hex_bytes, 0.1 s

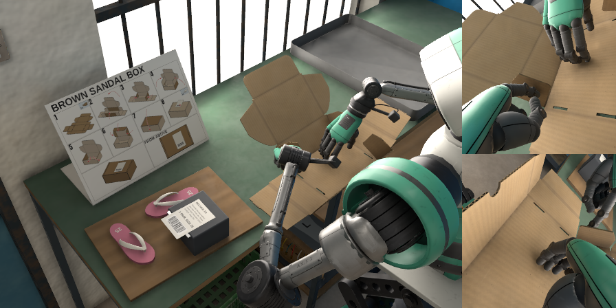R 341 1025 1091, 3 99 14, -75 11 -65, 70, tips 15 4 125, 21 89 125, 4 90 125, -12 90 122, -27 92 108. L 177 996 967, -1 100 9, -8 9 -99, 0, tips 32 -78 95, 29 -111 121, 5 -40 64, -10 -38 59, -22 -37 54. Base. Camera 1867, 0 69 73, 100 -1 0

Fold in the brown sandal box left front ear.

80080080080080080035F800800800800800800800800800800800800800800800775876806872815869FFF800800800800800800800800800800800800800800800800800800
